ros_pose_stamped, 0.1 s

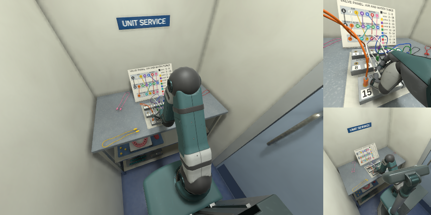R 542 15 49, 37 42 -82, 78 -62 4, 1, tips 18 35 106, 19 56 108, 7 45 63. Base. Head -19 47. Camera 16 147 740, 65 -22 -73, -32 -95 0
pose: {position: {x: 0.5423, y: 0.0146, z: 0.0494}, orientation: {x: -0.857, y: -0.422, z: -0.274, w: 0.113}}
gripper: {position: 0.0005}
thumb: {thumb_x: 0.0182, thumb_y: 0.0346, thumb_z: 0.1060}
index: {index_x: 0.0191, index_y: 0.0557, index_z: 0.1085}
middle: {middle_x: 0.0066, middle_y: 0.0445, middle_z: 0.0628}
base: {forward: 0.0000, left: 0.0000, turn_left: 0.000}
head: {pan: -0.327, tilt: 0.820}

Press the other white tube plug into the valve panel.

pose: {position: {x: 0.5420, y: 0.0137, z: 0.0393}, orientation: {x: -0.856, y: -0.425, z: -0.273, w: 0.111}}
gripper: {position: 0.0000}
thumb: {thumb_x: 0.0182, thumb_y: 0.0416, thumb_z: 0.1029}
index: {index_x: 0.0205, index_y: 0.0477, index_z: 0.1034}
middle: {middle_x: 0.0066, middle_y: 0.0446, middle_z: 0.0628}
